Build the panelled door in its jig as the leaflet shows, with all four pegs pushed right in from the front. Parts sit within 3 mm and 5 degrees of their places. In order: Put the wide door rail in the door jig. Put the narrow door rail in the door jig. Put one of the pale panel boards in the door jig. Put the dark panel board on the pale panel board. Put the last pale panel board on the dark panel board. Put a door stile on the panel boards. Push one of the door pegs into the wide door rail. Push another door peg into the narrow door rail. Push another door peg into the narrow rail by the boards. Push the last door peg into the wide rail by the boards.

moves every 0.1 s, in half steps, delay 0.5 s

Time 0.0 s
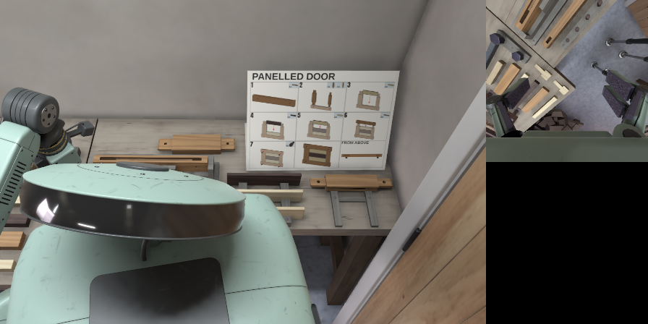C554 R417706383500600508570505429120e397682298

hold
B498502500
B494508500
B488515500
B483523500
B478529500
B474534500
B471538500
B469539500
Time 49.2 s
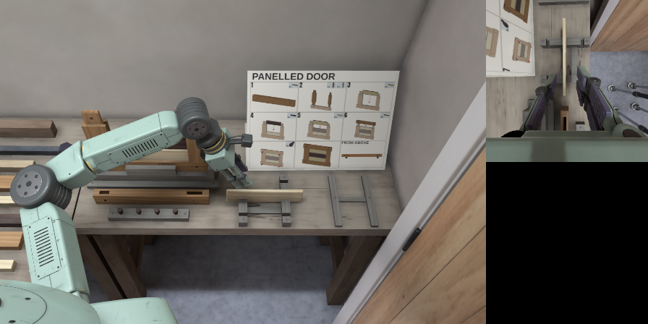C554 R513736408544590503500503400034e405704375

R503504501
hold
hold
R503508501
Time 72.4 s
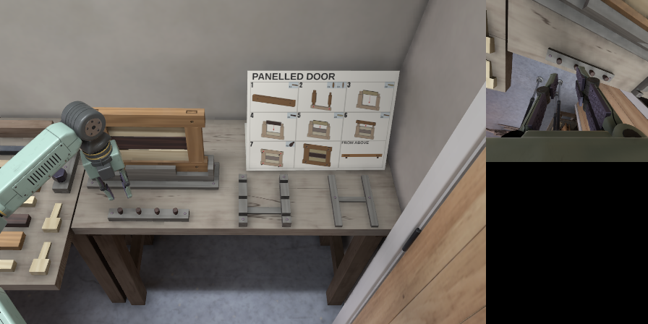C554 R431741398509599492593494535031e377694328

R498520501501514504500
R500508500501506502500
hold
hold
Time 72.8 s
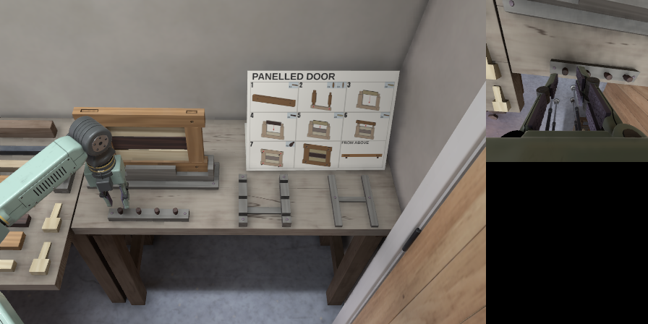C554 R428752398503600495599498511031e375699327

hold
hold
R500508500
R501514502502502499500
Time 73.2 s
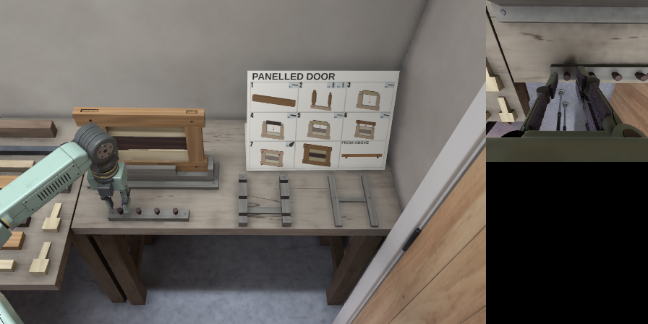C554 R428756398500600497600500501031e375701327

R501520502
R500520500499500498468
R499516498499500498500
R500508500
R500504500
hold
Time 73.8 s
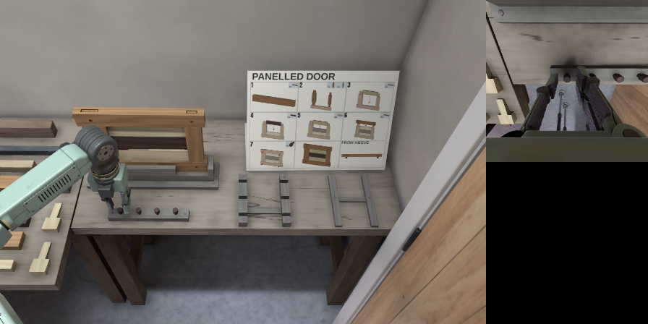C554 R428757398500600498600500500031e375701327

hold
R500490500
R500480500
R500470500e503492501
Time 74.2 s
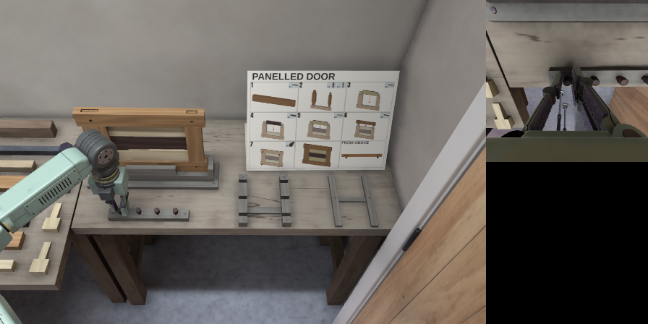C554 R428760398501600497600499500013e374703327

R500466500
R499464498496506495500
R497460497491514488500
R488456491488520483500
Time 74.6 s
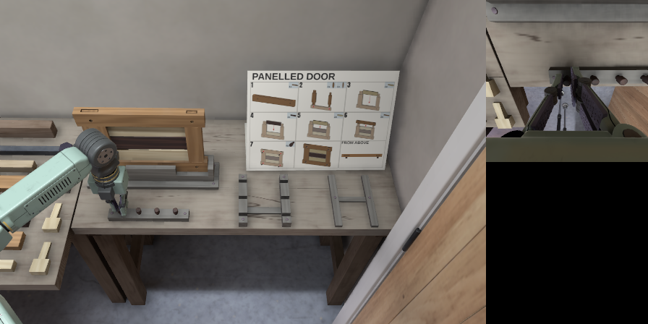C554 R428759398501600497600499500012e374703327

R478450487482524479500e498488494
R466448483481524477500e495470487
R457448482482522475500e496456482
R444450482484522474500e498454482
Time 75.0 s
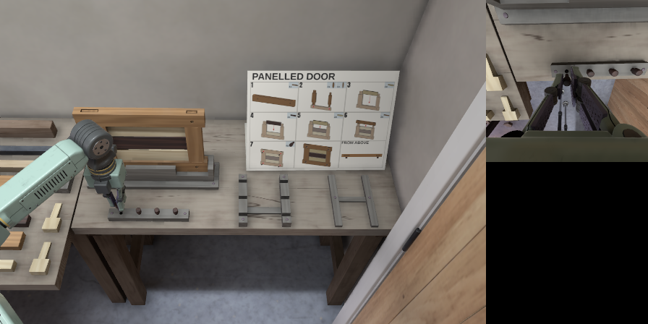C554 R428752398503600495600497497012e375700327

R434450483485520471500e499462485
R431452491486516469500e504480499
R430454502490514467500e509502512
R437464514496512465500e517508524
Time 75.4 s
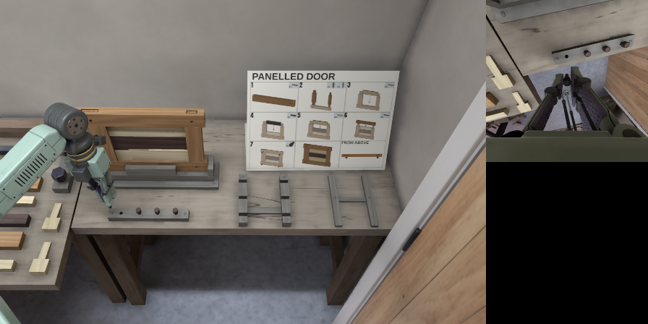C554 R422741395517597482596480482012e374697326

R448472525500508464500e532488529
R461480533507502466500e534484528
R476484539514496467500e530488523
R487494539518492468500e513508512
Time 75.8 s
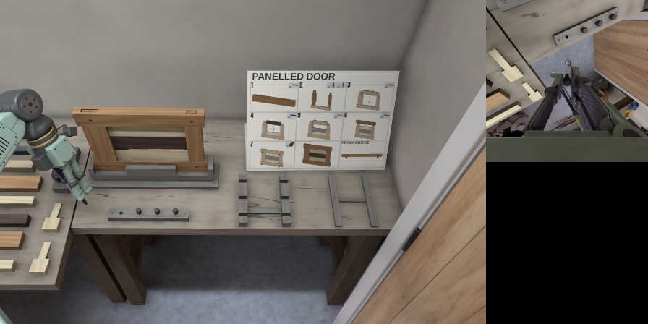C554 R408730392535588469586457473012e374690323

R495500538523490470500
R502508533525488474500
R505510532527484475500
R510512528529482479500
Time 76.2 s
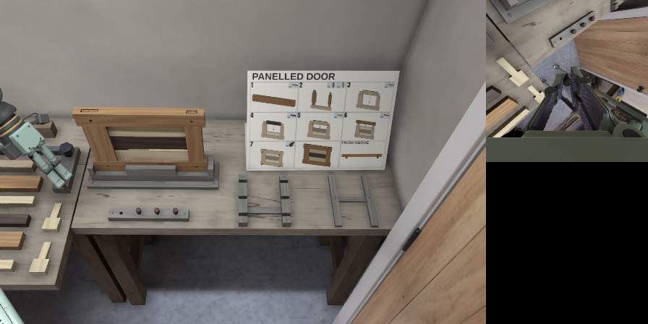C554 R398724398555577469570437468012e379689328

R511514526530480483500
R515516522531478486500
R516516520531478491500
R517518517531476493500
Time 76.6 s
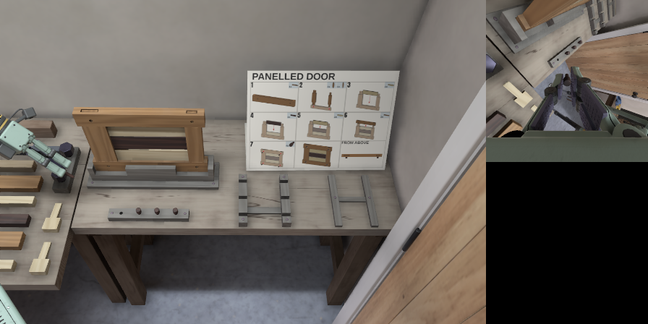C554 R397724406572567486559429462012e379692329

R517520513530476495500
R517522511531476497500
R516522509530474502500e466516431
R517522506529474504500e473510437
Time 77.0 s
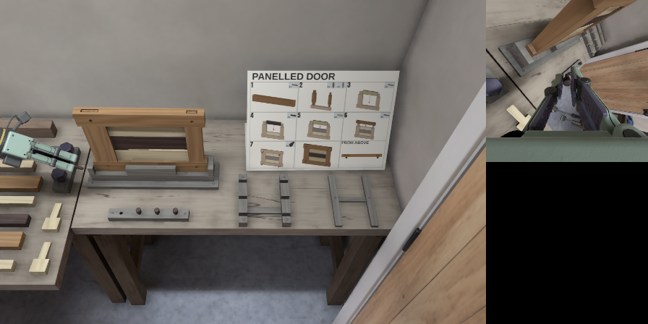C554 R400728411580559511557431454012e368696317

R518524504528474507500
R518526504529474509500
R518526502527474509500
R517526500526474512500
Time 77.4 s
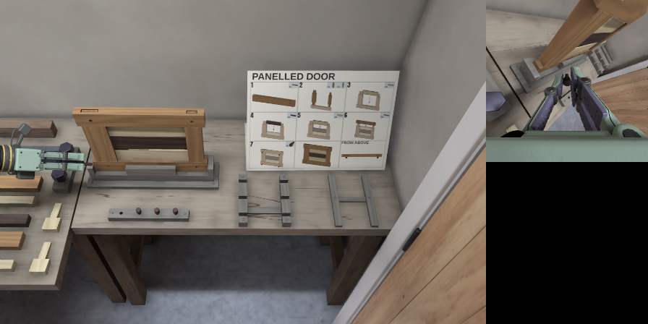C554 R404732414578551537563440450012e359701303

R516526498526472512500
R516526498524472515500
R516526496524474515500
R518526496523474515500
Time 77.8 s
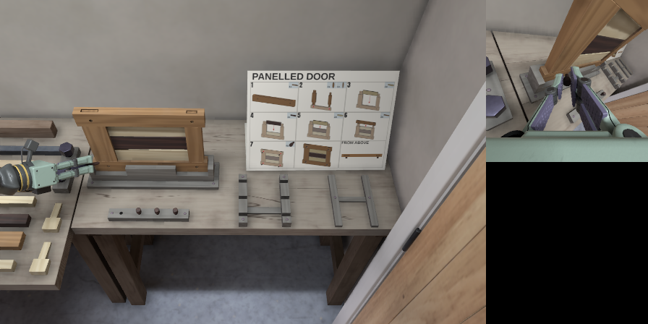C554 R407737415565545561575455453012e354703290

R516526496523474515500
R511522496522474513500e537434550
R509522495522474513500e527476550
R509524497521472516500e508518544
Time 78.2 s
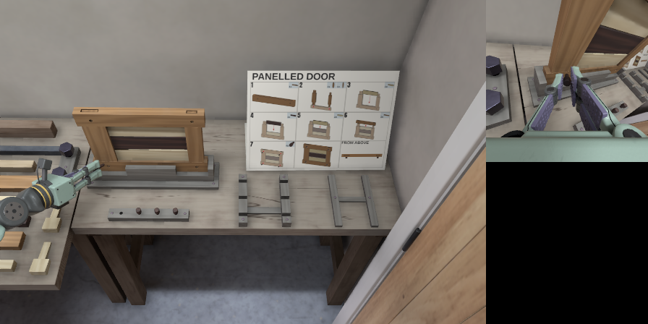C554 R411743415547537580588470462012e353698284

R510524498523472515500e494560541
R508522499524472513500e488588536
R505518502525474510500e491588535
R504510505522482507500
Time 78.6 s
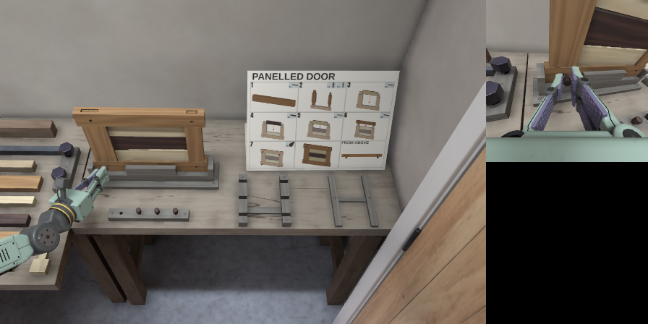C554 R414748414528527592596485475012e359682291

R502504506516490503500
R499500504509496501500
hold
hold
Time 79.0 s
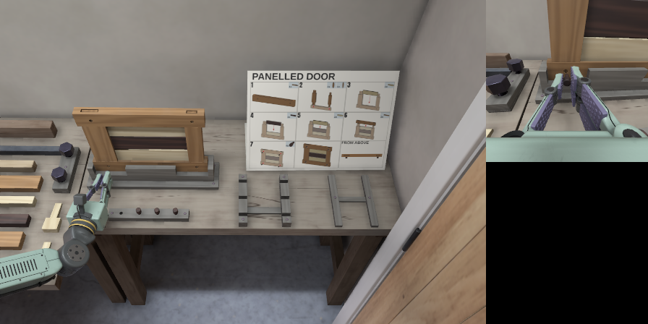C554 R416753413507513599600498493012e359692300

hold
hold
hold
hold
